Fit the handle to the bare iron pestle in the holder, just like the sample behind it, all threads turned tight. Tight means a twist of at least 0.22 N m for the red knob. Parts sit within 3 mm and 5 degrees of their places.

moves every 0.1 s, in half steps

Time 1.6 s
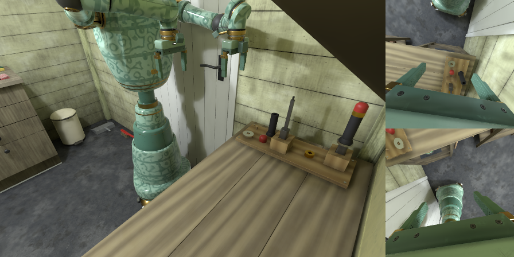C533 R474566445500600500428500431110e412497412 L536569450500600500572500569110e530531521

L498498501
R489498496
R473498491
R455498482
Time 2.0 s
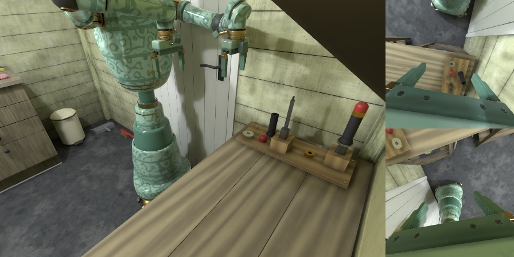C533 R471566444500600500428500431110e409496411 L536569450500600500572500569110e530530521

R440500474
R428500469
R422500465
R426498468
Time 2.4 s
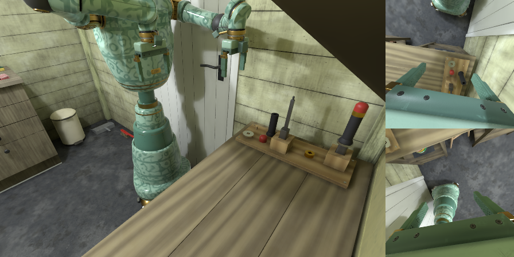C533 R455566437501600500428500431110e393496407 L536569449500600500572500569110e530530520

R435498473
R449498479
R466500486
R481500494
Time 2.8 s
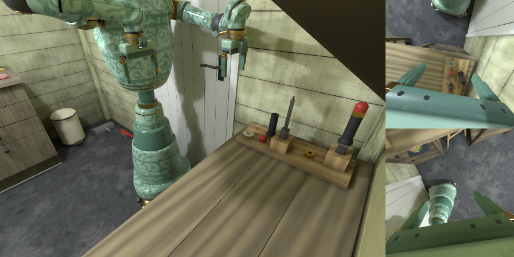C533 R446566433501600500428500431110e380497407 L536569450500600500572500569110e530530521

hold
hold
hold
hold
L500500500 B503498498
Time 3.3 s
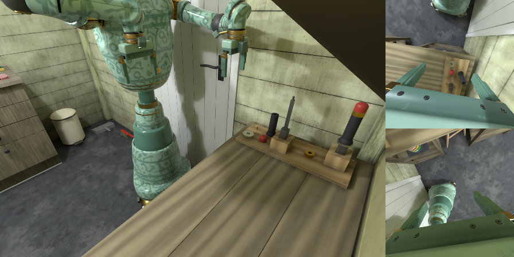C533 R445566433500600500428500431110e379497407 L536569450500600500572500569110e530530520

B506495495
B508493493
B510491491
B513488489
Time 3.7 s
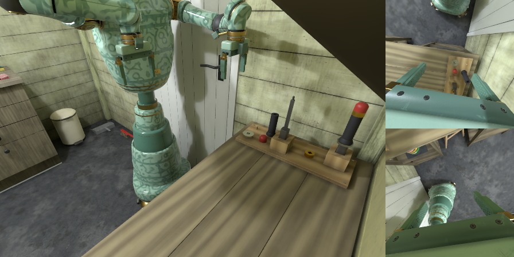C533 R444566428500600500426500433110e377497403 L534569443500600500573500568110e530531514

B515486487
B517485485
R499500498 B519483483
B521481482
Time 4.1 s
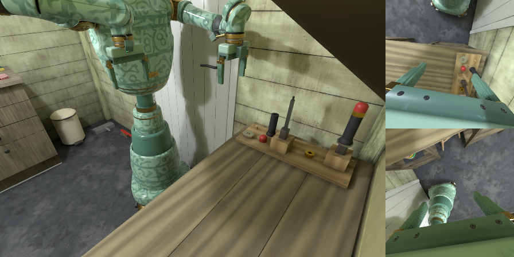C533 R439566417500600500423500436110e372497395 L531569428500600500576500565110e529531499

B523479481
B524478480
B525478479
B526477477
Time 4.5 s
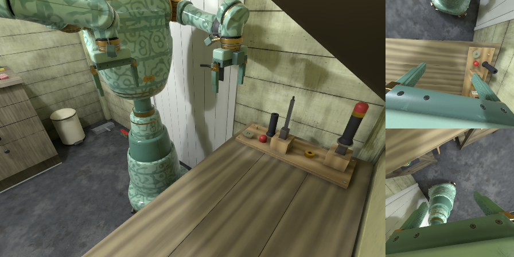C533 R433566404500600500420500440110e364497385 L525569410500600500580500561110e527531479

B526476477
B527475477
B527476477
B526476477
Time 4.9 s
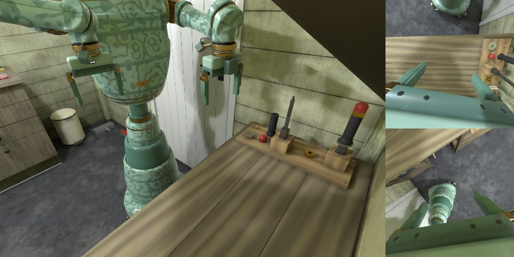C533 R423566385500600500415500447110e353497373 L515569384500600500584500554110e523531455

B526477478
B525477479
B524478479
B523479480
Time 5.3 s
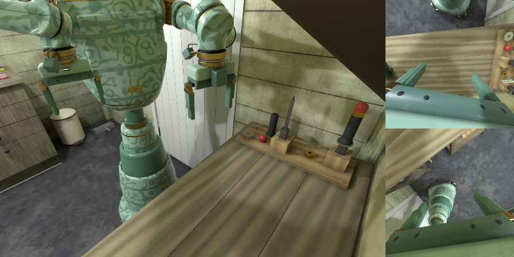C533 R414566371500600500412500452110e343497363 L506569364500600500588500548110e518531434

B522481481
B520482482
B518484484
B516485486
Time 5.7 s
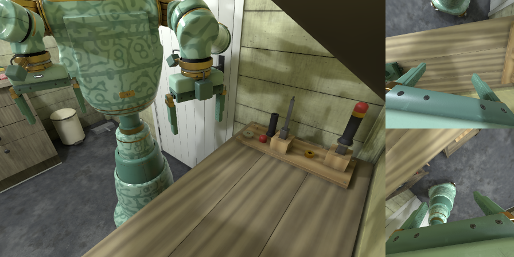C533 R406566359500600500410500457110e335497355 L497569347500600500590500544110e513531417

B514487488
L500498503 B512490490
B510492493
B507494495
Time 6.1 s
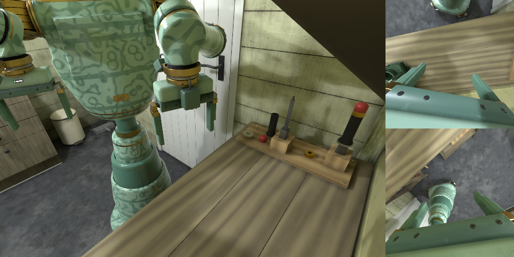C533 R400566352500600500408500460110e329497351 L491569338500600500591500541110e510531407

B504496496
hold
hold
hold
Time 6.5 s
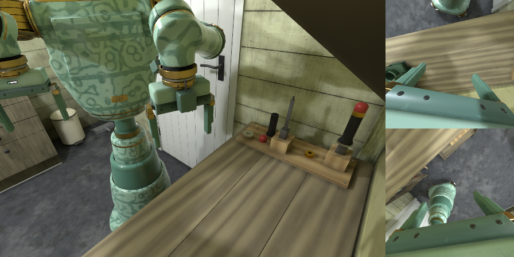C533 R399566351500600500408500461110e328497350 L490569336500600500592500540110e509530405

hold
hold
hold
hold
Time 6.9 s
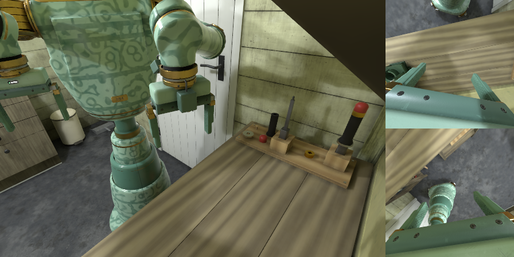C533 R399566351500600500408500461110e328497350 L490569336500600500592500540110e509531405

hold
R500502500 L500502500
R500512500e500518497 L500512500e508502500
R499524501e498534496 L499524501e514508499
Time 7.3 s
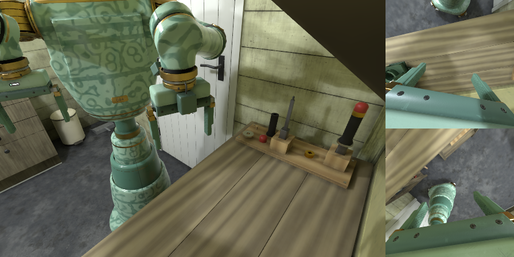C533 R399568351500600500408500461110e328498350 L490571336500600499592500540110e510531405

R500534500e498544493 L501536501e515520498
R501542499e501548493 L501542499e514526497
R500550500e500552492 L500550500e514534497
R499548501e500552492 L500548500e514536497
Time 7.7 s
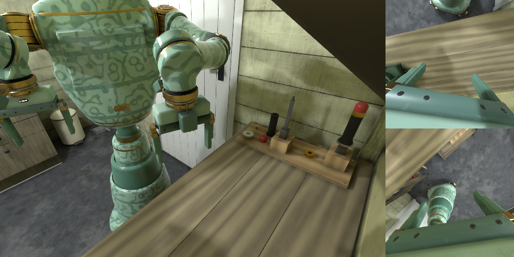C533 R399577351500600500408500460110e328509348 L490580336500600500592500540110e513537404

R499542501e500548492 L500542503501500501500e514534497
R501540501e500546492 L500540503e513532495
R501540501e501546490 L500540500e513534495
R499542501501500501500e500548492 L500542500e513536495
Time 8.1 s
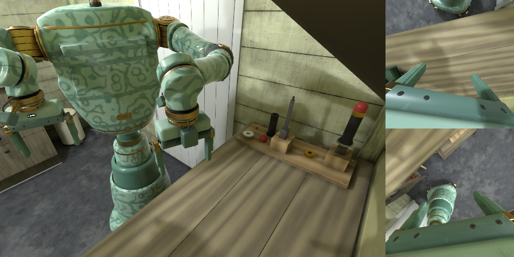C533 R399588351500600500408500461110e328519346 L490591336500600500592500540110e516544403

R499538501e500546492 L500540500e514534497
R500538500e500546492 L500536500e513532495
R500538500e500544492 L500536503e513532495
R500534500e500542492 L499534501e513528495
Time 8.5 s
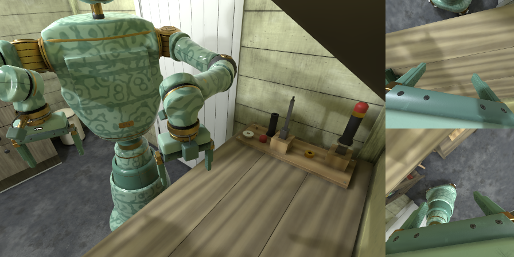C533 R399596351500600500408500460110e328529345 L490599336500600500592500540110e518552402

R500534503e500542492 L500536500e514528494
R500540503e498546490 L500540500e514532494
R500538500e498546490 L499538501e514532494
R500536500e498544490 L499536501e515530495
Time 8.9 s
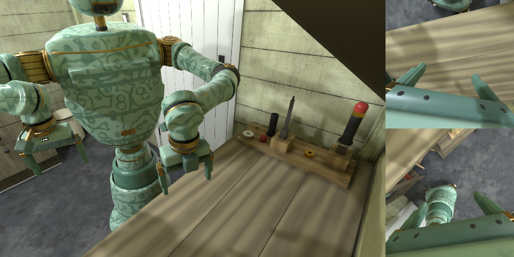C533 R399604351500600500408500461110e328539342 L490607336500600500592500540110e521558401

R499538501e500546489 L500536503e517528494
R499538501e500548489 L500536503e517526494
R500532503e500548489 L500530500e515522492
R500520503e500536492 L500518500e514512494
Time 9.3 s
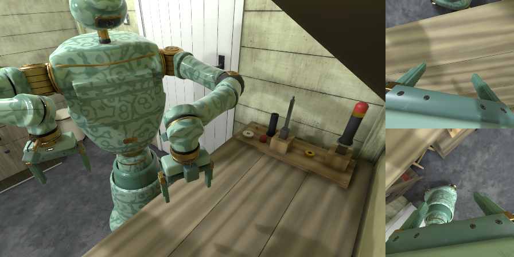C533 R399612351500600500408500460110e328549340 L490615336500600500592500540110e525564400

R499508501499500499500e498520496 L500506503499500499500e510498498
Le503494500
hold
hold
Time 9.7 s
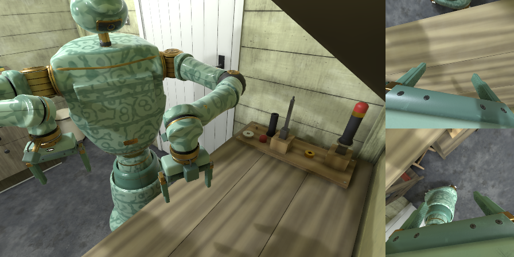C533 R399612352500600499408500460110e328551340 L490615336501600499592500540110e526563399

hold
hold
L499500501 E512496
E538486
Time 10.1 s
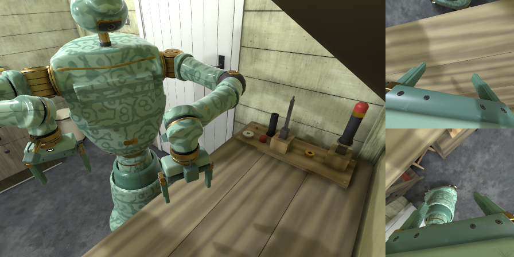C533 R399613351500600500408500460110e328552340 L490616336500600499592500540110e526564399

E572474
E601464
E615459
E610460
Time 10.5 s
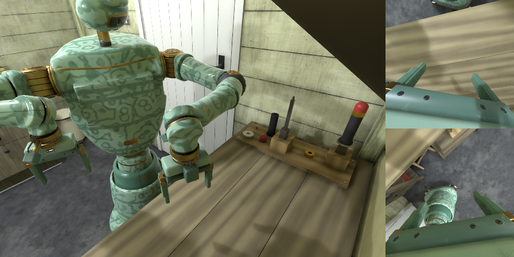C533 R399613351500600500408500460110e328552340 L490616336500600499592500540110e526564399

E585469
E550482
hold
hold
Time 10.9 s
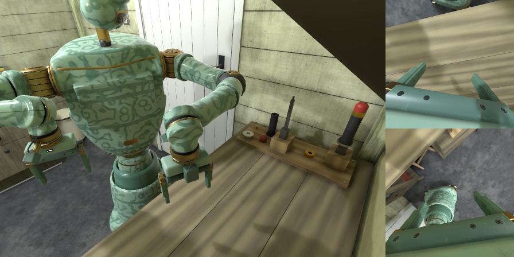C533 R399613351500600500408500460110e328552340 L490616336500600499592500540110e526564399

hold
hold
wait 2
L509504521504506501500
L523508543509514505495
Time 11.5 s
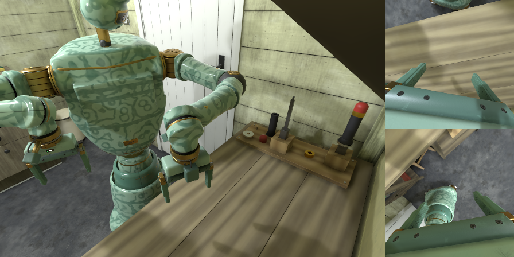C533 R399613351500600500408500460110e328552340 L491616338500600501592500538110e527564400

L538512563513522506500
L546512580519530505496
L552514591523538505500
L555512597527542504496
